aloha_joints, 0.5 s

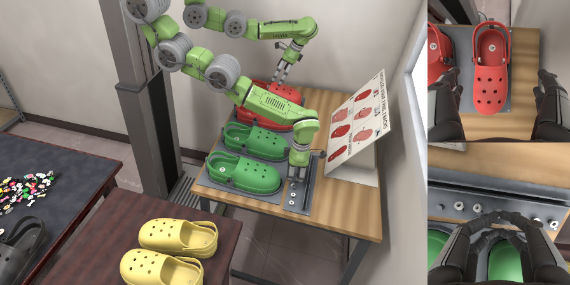R joints 0 26 36 11 25 -86 104, 598 -201 28, 0 0 -100, 18 -98 0, 0, tips 18 -7 146, 18 9 145, -18 6 146, -18 -6 146. L joints 17 -6 69 30 52 -149 -48, 424 338 142, -37 3 -93, -1 100 3, 126, tips 19 76 145, 18 -76 145, -18 -76 145, -18 76 146. Torso joints 791. Base. Camera 615 -1040 898, -28 70 -66, 94 35 -3
[0.300, -0.106, 1.196, 0.529, 0.914, -2.594, -0.832, 1.00, 0.019, 0.076, 0.145, 0.018, -0.076, 0.145, -0.018, -0.076, 0.145, -0.018, 0.076, 0.146, 0.007, 0.445, 0.623, 0.189, 0.432, -1.493, 1.815, 0.00, 0.018, -0.007, 0.146, 0.018, 0.009, 0.145, -0.018, 0.006, 0.146, -0.018, -0.006, 0.146, 0.791, 0.000, 0.000, 0.000]

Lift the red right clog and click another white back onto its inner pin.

[0.300, -0.106, 1.196, 0.529, 0.914, -2.594, -0.832, 1.00, 0.019, 0.076, 0.145, 0.018, -0.076, 0.145, -0.018, -0.077, 0.145, -0.018, 0.076, 0.146, 0.007, 0.470, 0.586, 0.186, 0.425, -1.475, 1.808, 0.00, 0.018, -0.003, 0.144, 0.018, 0.003, 0.143, -0.018, 0.000, 0.143, -0.018, 0.000, 0.143, 0.791, 0.000, 0.000, 0.000]
